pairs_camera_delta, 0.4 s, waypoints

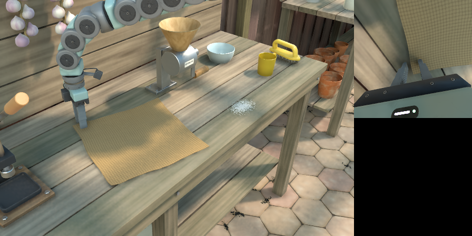R -333 13 1262, -1 83 56, 51 48 -71, 32. Base. Camera 740, 0 -82 -57

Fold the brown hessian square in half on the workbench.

position x=+5 y=+6 z=-6 rotation rx=+0.6 ry=-0.1 rz=+0.1 grip=-6 | base forward=+0 left=+0 turn_left=+0.0
